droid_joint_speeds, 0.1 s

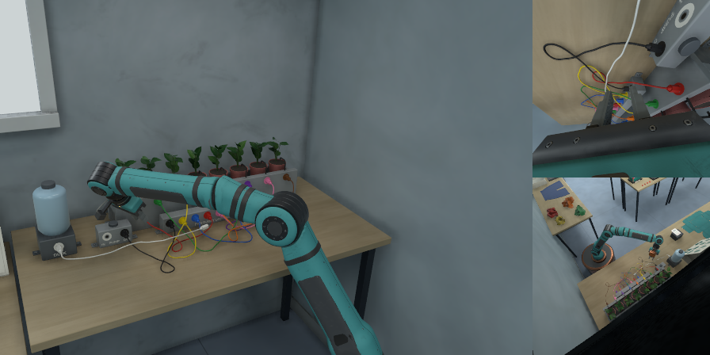R joints -30 28 67 -33 93 103, 855 312 139, 17 -53 -83, 95 30 1, 29. Camera -442 917 910, 69 -61 -40, -65 -76 5

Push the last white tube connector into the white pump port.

[0.23, -0.30, 0.36, 0.00, -0.08, 0.13, 0.73]
